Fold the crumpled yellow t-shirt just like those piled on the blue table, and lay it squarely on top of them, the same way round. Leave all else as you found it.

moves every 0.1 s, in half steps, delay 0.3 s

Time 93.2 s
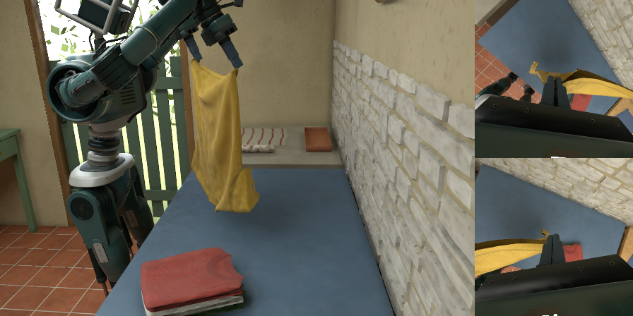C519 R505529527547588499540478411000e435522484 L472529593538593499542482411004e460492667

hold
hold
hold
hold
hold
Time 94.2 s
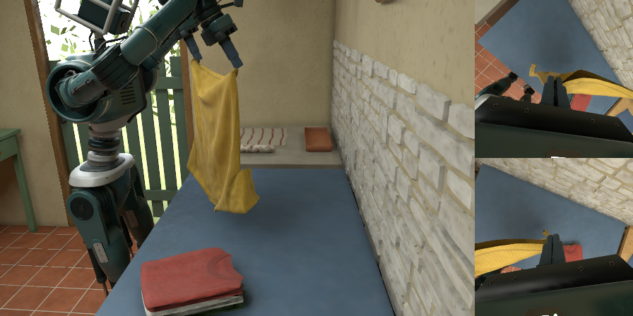C519 R505529527547588499540478411000e435522484 L472529593538593499542482411004e460492667

hold
hold
hold
hold
hold
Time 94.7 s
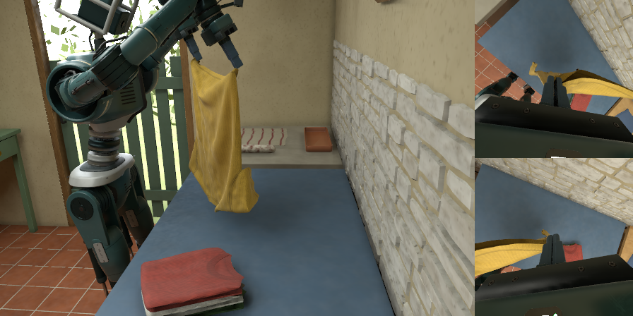C519 R505529527547588499540478411000e435522484 L472529593538593499542482411004e460492667

hold
hold
hold
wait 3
B497497502
B491491506
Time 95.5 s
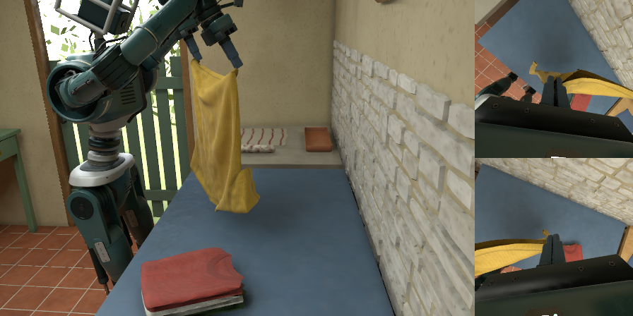C519 R505529527547588499540478411000e435522484 L472529593538593499542482411004e460492667

B483484511
B477478516
B472473519
B469469522
B465466524
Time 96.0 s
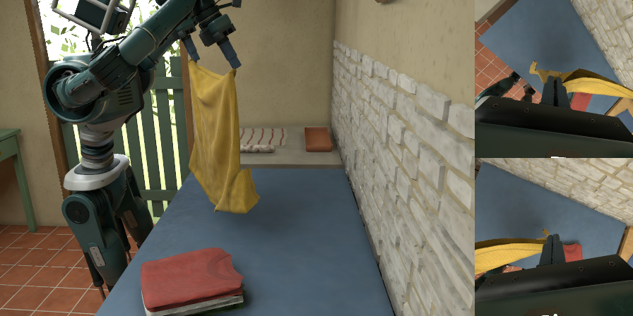C519 R503529527547588499541478412000e433522482 L469529592537593500544482412004e455492666

B463464526
B463463526
B464464525
B465466524
B468469522
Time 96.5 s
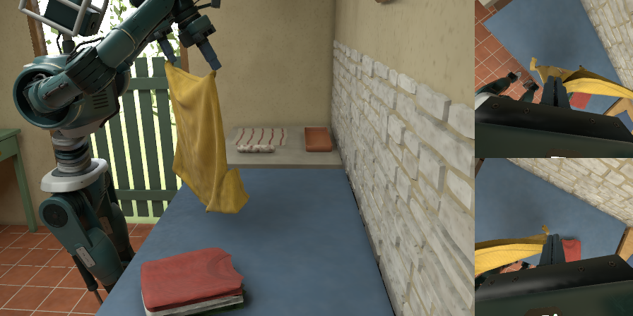C519 R491529523547588503547478415000e423522472 L452529586537593502550482415004e430492657

B473473519
B478479515
B484485511
B491491507
hold
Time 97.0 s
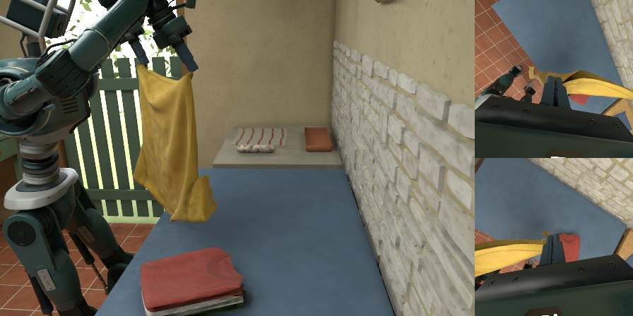C519 R476528517547588507555478419000e414522461 L432528576537593506557482420004e405492646

hold
hold
hold
hold
hold
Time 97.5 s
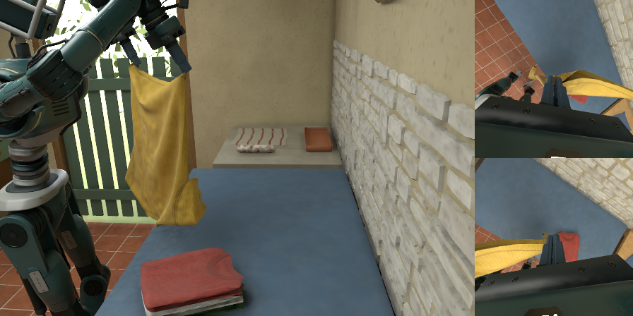C519 R472528515546588508557478421000e412522458 L426528573537593507560482422004e399492642

hold
hold
hold
hold
hold
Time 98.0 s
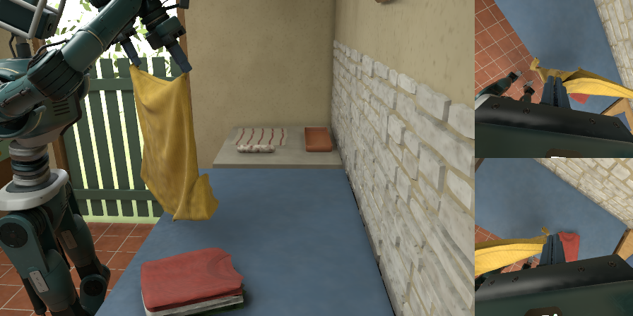C519 R472529515546588508557478421000e412522458 L426529573537593507560482422004e399492642

hold
hold
hold
hold
hold
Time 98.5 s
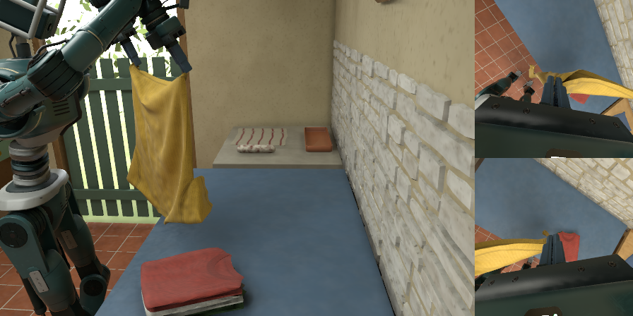C519 R472529515546588508557478421000e412522458 L426529573537593507560482422004e399492642

hold
hold
hold
hold
hold
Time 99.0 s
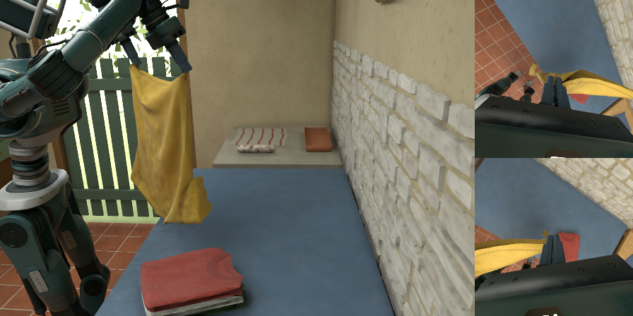C519 R472529515546588508557478421000e412522458 L426529573537593507560482422004e399492642

hold
hold
hold
hold
hold
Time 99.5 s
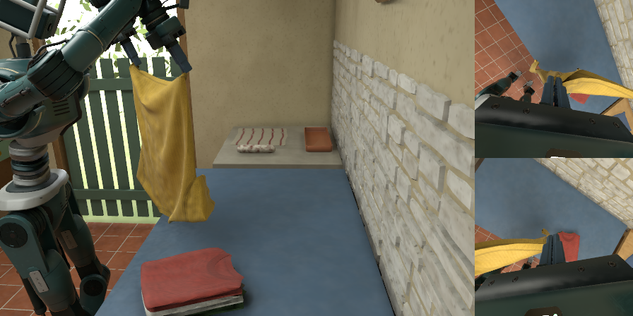C519 R472529515546588508557478421000e412522458 L426529573537593507560482422004e399492642

hold
hold
hold
hold
hold
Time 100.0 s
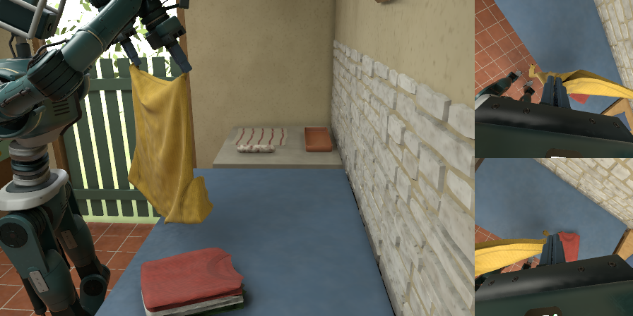C519 R472529515546588508557478421000e412522458 L426529573537593507560482422004e399492642

hold
hold
hold
hold
hold
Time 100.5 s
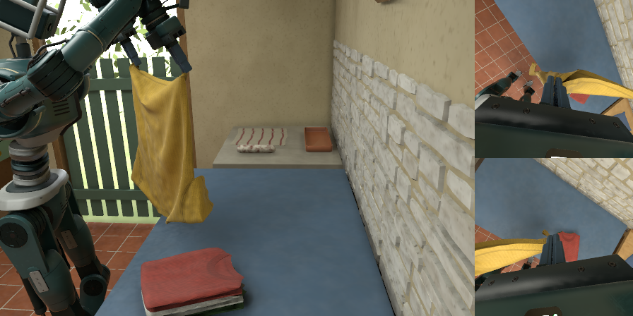C519 R472529515546588508557478421000e412522458 L426529573537593507560482422004e399492642

hold
hold
hold
hold
hold
hold
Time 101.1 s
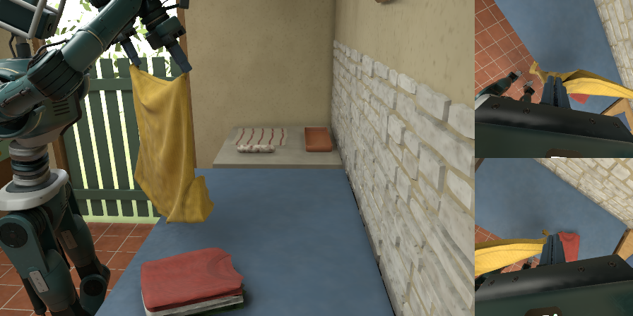C519 R472529515546588508557478421000e412522458 L426529573537593507560482422004e399492642

R503518503 L503518501501500502500
R506536504503500501500 L504536505
R509546505 L507544506502500504500
R509544505503498501500 L507542506
R507542506 L504544505502500504500
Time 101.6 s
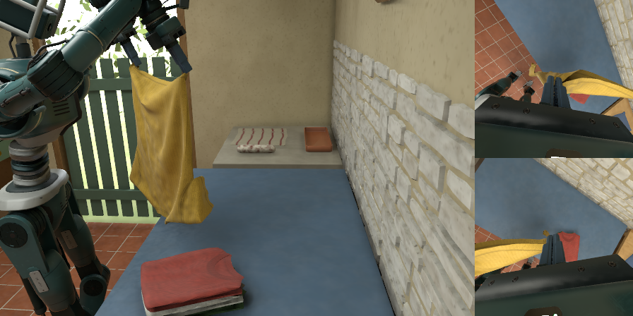C519 R472530515546588508557478421000e413523458 L426530573537593507560483422004e400492643

R509542505503498501500 L505542507500500504500
R510538509 L510538509500500504500e508514508
R514536512502500499500 L514534512
R512532514502500499500 L514532512501500502500
R514530512 L512532512501500502500
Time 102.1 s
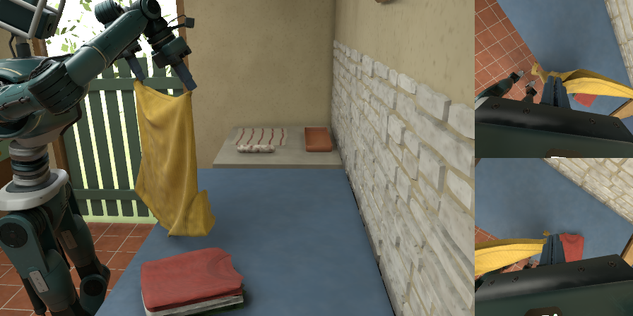C519 R475541517545588511558480421000e413529456 L428541574534594508560485421004e403497644

R514532512503500501500 L512532512502500504500
R514534512 L514532512
R514532512 L514532512499498503500
R512530514502498499500 L512530514499498503500
R505526522 L505526522501500502500
